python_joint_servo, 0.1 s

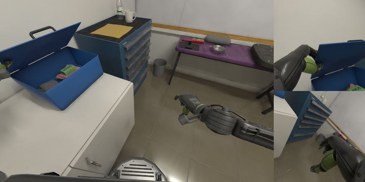R joints 43 71 -64 143 17 -64 72, 400 -197 62, 28 8 -96, 94 16 29, 54, tips 15 -1 125, 15 94 125, 7 43 74, -10 41 66, -21 39 60. L joints 63 110 -76 124 -22 -51 142, 446 556 285, 88 21 -43, -26 -56 -79, 0, tips 15 -40 123, 23 -56 124, 6 -56 124, -10 -42 56, -22 -42 51. Torso joints 333. Base. Head 3 49. Camera 98 6 519, 66 3 -75, 5 -100 0
right.servo_j([0.743, 1.233, -1.117, 2.500, 0.296, -1.123, 1.249])
right.gripper.move(0.054)
right.move_thumb(0.015, -0.001, 0.125)
right.move_index(0.015, 0.094, 0.125)
right.move_middle(0.007, 0.043, 0.074)
right.move_ring(-0.010, 0.041, 0.066)
right.move_little(-0.021, 0.039, 0.060)
left.servo_j([1.097, 1.912, -1.326, 2.167, -0.382, -0.887, 2.476])
left.gripper.move(0.000)
left.move_thumb(0.015, -0.040, 0.123)
left.move_index(0.023, -0.056, 0.124)
left.move_middle(0.006, -0.056, 0.124)
left.move_ring(-0.010, -0.042, 0.056)
left.move_little(-0.022, -0.042, 0.051)
torso.move(0.333)
base.move(0.000, 0.000, 0.000)
head.move(0.049, 0.850)

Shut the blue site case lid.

right.servo_j([0.742, 1.234, -1.117, 2.500, 0.296, -1.121, 1.249])
right.move_index(0.015, 0.093, 0.125)
right.move_little(-0.020, 0.039, 0.059)
left.servo_j([1.096, 1.911, -1.349, 2.175, -0.427, -0.897, 2.498])
left.move_thumb(0.018, -0.049, 0.120)
left.move_index(0.022, -0.053, 0.124)
left.move_middle(0.006, -0.054, 0.123)
left.move_little(-0.021, -0.041, 0.052)
head.move(0.048, 0.850)
